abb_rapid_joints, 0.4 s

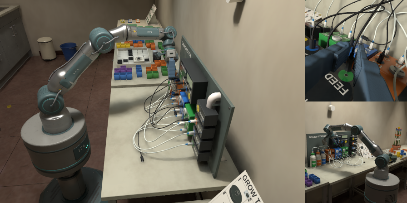R joints -42 42 56 -34 92 21, 601 321 267, 25 -53 -81, -30 76 -58, 12. Torso joints 85. Base. Camera 821 -759 849, -24 79 -56, 96 30 1
MoveAbsJ [-41.6,41.9,56.3,-34.0,92.5,21.4], vmax, fine, tool0;
g_MoveTo 12.1;
Set_torso [84.9];
Set_base [0.0,0.0,0.0];

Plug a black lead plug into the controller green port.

MoveAbsJ [-41.4,43.6,53.4,-34.2,93.3,20.5], vmax, fine, tool0;
g_MoveTo 0.0;
